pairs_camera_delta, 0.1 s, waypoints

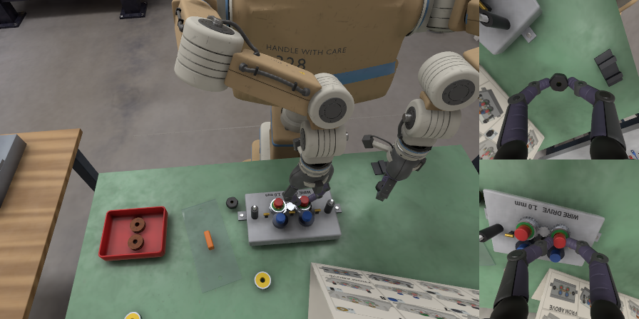R 154 95 727, 4 56 83, 97 -22 10, 16, tips 0 -16 145, 0 17 146. L 339 63 718, 5 56 82, 50 -73 47, 25, tips 0 21 146, 0 -21 147. Base. Camera 731, -5 -56 -82

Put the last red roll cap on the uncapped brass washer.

R: position x=+0 y=+2 z=+3 rotation rx=+0.2 ry=+0.2 rz=+0.2 grip=-15 thumb thumb_x=+0 thumb_y=+25 thumb_z=-13 index index_x=+0 index_y=-35 index_z=-20 | L: position x=-1 y=+0 z=+0 grip=-14 thumb thumb_x=+0 thumb_y=-16 thumb_z=-5 index index_x=+0 index_y=+23 index_z=-9 | base forward=+0 left=+0 turn_left=+0.0
